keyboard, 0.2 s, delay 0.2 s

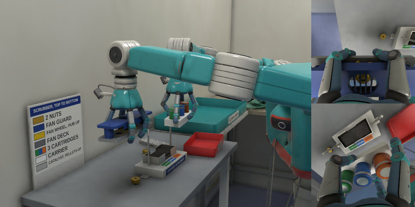R 75 266 1126, 0 100 0, 98 0 -20, 47, tips 0 -29 122, 79 0 120, 0 31 123, -83 0 118. L -78 268 910, 0 100 0, -31 0 95, 61, tips 0 37 122, 31 0 122, 0 -37 122, -36 0 122. Base. Camera 1251, 0 20 98, 100 1 0

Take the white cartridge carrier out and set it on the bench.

R> d9 f47 s5 x15 ring 1 0 1 L> x15 middle 0 -1 0
